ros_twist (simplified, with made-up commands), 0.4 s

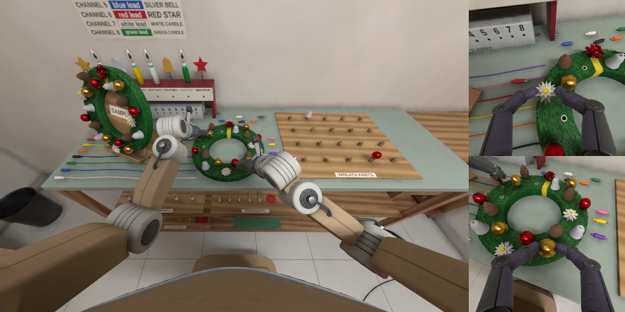R 458 -53 83, 67 21 -71, 30 -95 0, 24, tips 0 -19 145, 0 21 146. L 620 160 74, 70 -8 -71, -12 -99 0, 28, tips 0 21 145, 0 -23 146. Base. Head 0 50. Camera 100 0 541, 64 0 -77, 0 -100 0

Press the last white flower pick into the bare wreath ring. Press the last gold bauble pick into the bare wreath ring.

right_twist: {linear: {x: -0.001, y: 0.002, z: -0.002}, angular: {x: 0.00, y: 0.00, z: 0.00}}
right_gripper: {position: 0.009}
right_thumb: {thumb_x: 0.000, thumb_y: 0.000, thumb_z: 0.000}
right_index: {index_x: 0.000, index_y: 0.000, index_z: 0.000}
left_twist: {linear: {x: -0.001, y: 0.002, z: -0.002}, angular: {x: 0.00, y: 0.00, z: 0.00}}
left_gripper: {position: 0.013}
left_thumb: {thumb_x: 0.000, thumb_y: 0.000, thumb_z: 0.000}
left_index: {index_x: 0.000, index_y: 0.000, index_z: 0.000}
cmd_vel: {linear: {x: 0.000, y: 0.000}, angular: {z: 0.000}}
head: {pan: 0.00, tilt: 0.00}
